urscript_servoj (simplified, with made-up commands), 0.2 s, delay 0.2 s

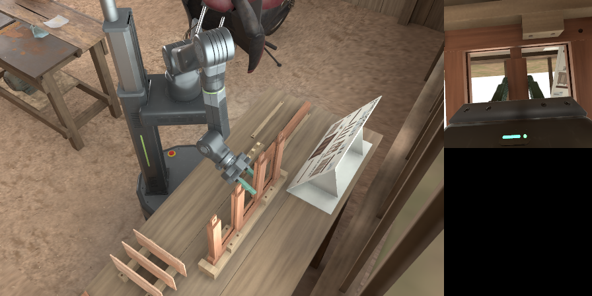R joints 67 59 110 -33 -55 6, 326 -509 929, 72 -55 -43, 60 80 -1, 40. Torso joints 535. Base. Camera 193 -1267 2072, 1 63 -77, 100 -4 -1
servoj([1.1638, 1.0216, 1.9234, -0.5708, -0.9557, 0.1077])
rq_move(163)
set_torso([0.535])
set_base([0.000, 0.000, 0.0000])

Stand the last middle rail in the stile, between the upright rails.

servoj([1.1618, 1.0622, 1.9099, -0.5590, -0.9657, 0.0917])
rq_move(187)
